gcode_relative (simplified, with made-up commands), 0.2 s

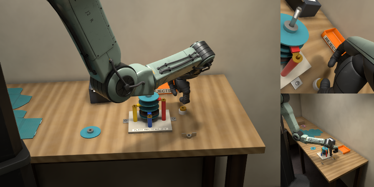R 559 186 916, 7 3 -100, 17 99 4, 19, tips 22 29 128, 23 82 130, 8 52 89, -13 48 79. Base. Camera -135 -673 1528, 46 76 -47, 84 -54 -5

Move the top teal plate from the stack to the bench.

G91 G1 X-26.5 Y6.8 Z39.5 A0.5 B0.4 C-0.1 S17.1
M100 (thumb) -0.8 -1.6 0.8
M100 (index) -1.0 2.1 2.0
M100 (middle) 0.0 0.9 1.6
M100 (ring) 0.2 -0.4 1.1
